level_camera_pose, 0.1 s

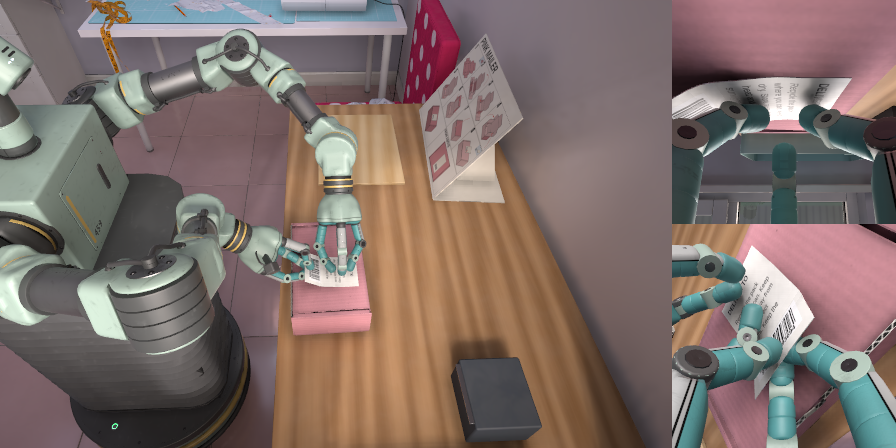R -54 704 505, 74 67 5, -66 75 -5, 0, tips 0 -9 144, 5 0 146, -5 0 147. L 18 700 507, 4 74 -67, 84 34 43, 24, tips 0 20 146, 17 -10 146, -17 -10 147. Base. Camera 1586, 1 75 66, 100 -1 0
R487676376574567505434575495000t500500500i500500500m500500500 L505675377504574433584534543024t500500500i500500500m500500500 B500500500

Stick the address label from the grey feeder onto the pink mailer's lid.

R487676376574567505434575495047t500526481i463481461m539480458 L504678377504574433584534543025t500499500
